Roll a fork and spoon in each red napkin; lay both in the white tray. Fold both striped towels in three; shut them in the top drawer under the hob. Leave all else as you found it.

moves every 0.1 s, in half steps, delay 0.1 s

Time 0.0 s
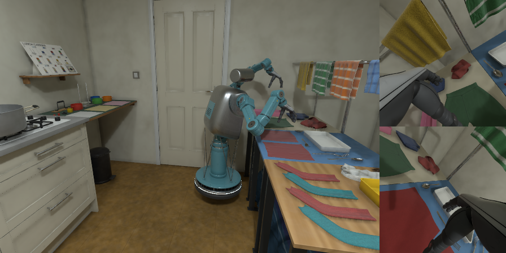C517 R679602617500600500599500517096t515488623i521606624m504606625e613606587 L691550714500600500401500484096t515512623i521394624m504394625e648522778

hold
E506499
E520496
E542492
E566487
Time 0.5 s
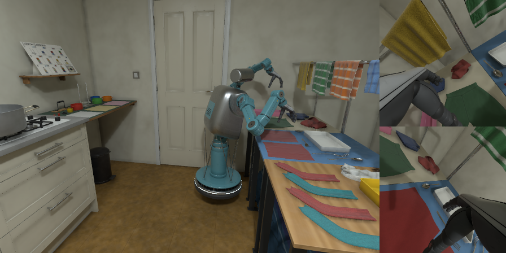C517 R679602617500600500599500517096t515488623i521606624m504606625e613606587 L690550714500600500401500484096t515512623i521394624m504394625e648522778

E591482
E613477
E633473
E650470
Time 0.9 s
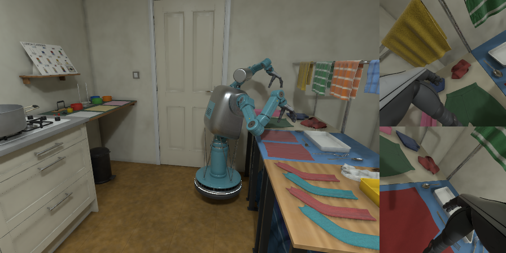C517 R679602617500600500599500517096t515488623i521606624m504606625e613606587 L690550714500600500401500484096t515512623i521394624m504394625e648522778

E663467
E672466
E675465
E675465
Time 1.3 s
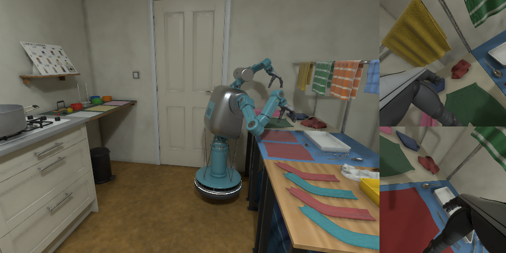C517 R679602617500600500599500517096t515488623i521606624m504606625e613606587 L691550714500600500401500484096t515512623i521394624m504394625e648522778

E670466
E661468
E647470
E630474
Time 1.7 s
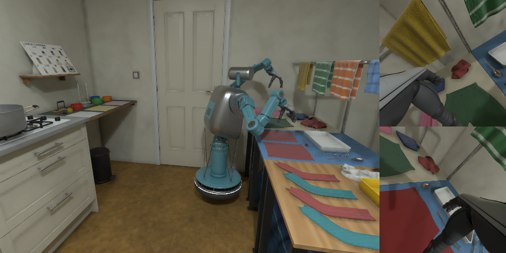C517 R679602617500600500599500517096t515488623i521606624m504606625e613606587 L690550714500600500401500484096t515512623i521394624m504394625e648522778

E610478
E587483
E561488
E535493
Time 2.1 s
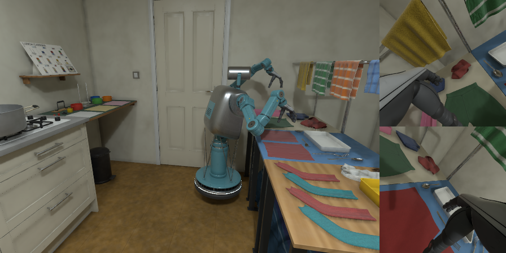C517 R679602617500600500599500517096t515488623i521606624m504606625e613606587 L690550714500600500401500484096t515512623i521394624m504394625e648522778

hold
hold
hold
hold
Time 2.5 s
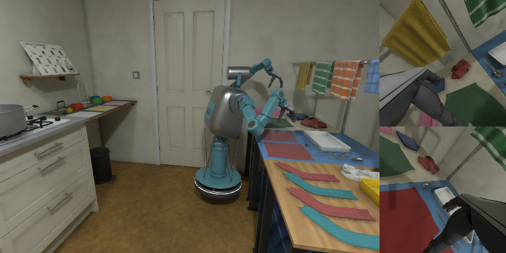C517 R679602617500600500599500517096t515488623i521606624m504606625e613606587 L690550714500600500401500484096t515512623i521394624m504394625e648522778

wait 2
B500499499
B499493493
B497481482
B495467469
B493455458
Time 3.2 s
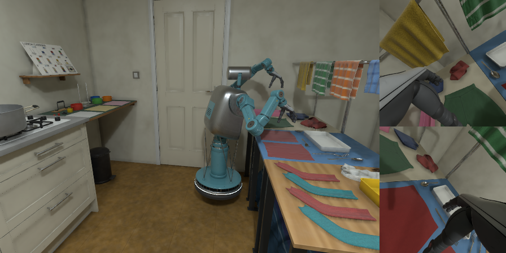C517 R676602612500600499599500514096t515488623i521606624m504606625e610606583 L691550708500600500401500486096t515512623i521394624m504394625e649522772

B492447450
B491443446
B490442445
B490444447
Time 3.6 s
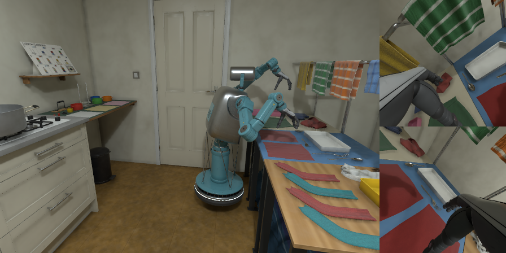C517 R660602574500600500600500499096t515488623i521606624m504606625e590606556 L689550667500600500400500501096t515512623i521394624m504394625e657522737

B492450452
B494460461
B495471472
B497484485
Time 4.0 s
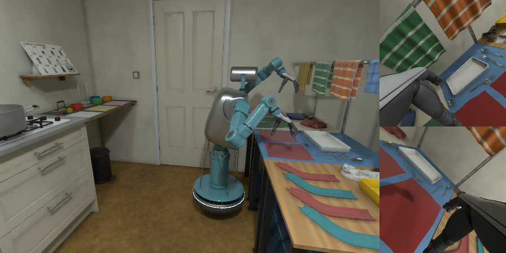C517 R638603539500600500599500485096t515488623i521606624m504606625e567607532 L680550627500600501401500516096t515512623i521394624m504394625e659522702

hold
hold
hold
hold
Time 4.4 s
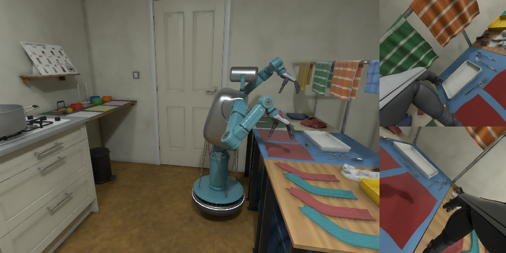C517 R634602534500600500598500482096t515488623i521606624m504606625e562607528 L678550621500600500402500518096t515512623i521394624m504394625e659522695

hold
hold
E499500
E488502
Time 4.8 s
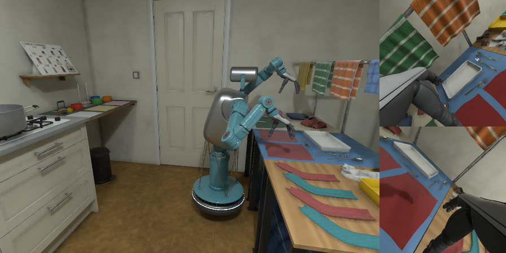C517 R634602534500600500598500482096t515488623i521606624m504606625e562606528 L678550621500600500402500518096t515512623i521394624m504394625e659522696

E464505
E433510
E402515
E376519
